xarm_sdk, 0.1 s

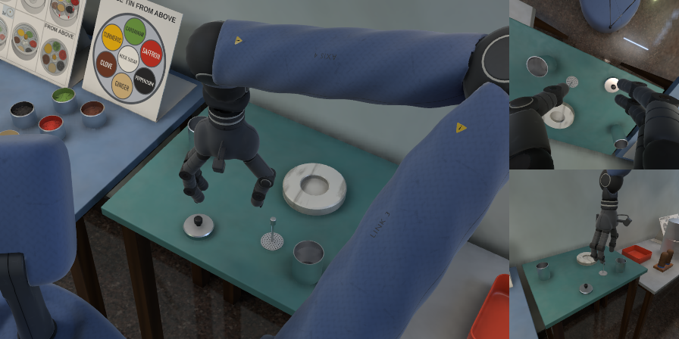R 545 72 180, 0 1 -100, -34 94 1, 83, tips 0 -56 177, 15 49 178, -15 50 178. Base. Camera -199 -440 1150, 60 37 -71, 53 -85 1
arm.set_servo_cartesian([544.6, 72.0, 180.1, 179.4, 0.0, -160.0])
arm.set_gripper_position(462)
arm.move_thumb(0.0, -55.9, 176.7)
arm.move_index(15.2, 49.2, 178.0)
arm.move_middle(-15.2, 49.6, 178.0)
base.move(0.0, 0.0, 0.0)

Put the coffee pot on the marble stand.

arm.set_servo_cartesian([558.6, 23.0, 164.0, 179.3, 0.0, -157.0])
arm.set_gripper_position(379)
arm.move_thumb(0.0, -43.9, 175.7)
arm.move_index(15.2, 42.2, 177.0)
arm.move_middle(-15.2, 41.6, 177.0)
